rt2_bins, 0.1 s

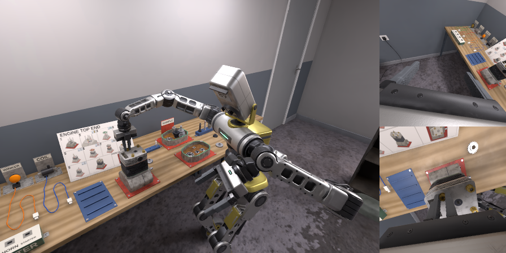R 565 -269 237, 0 0 -100, -98 -20 0, 13. L 404 346 422, 80 -17 -57, -21 -98 0, 110. Base. Camera 633 729 893, -36 -80 -47, -92 39 4

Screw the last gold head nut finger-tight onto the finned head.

0 128 128 128 129 128 84 255 128 128 128 128 128 128 0 128 128 128
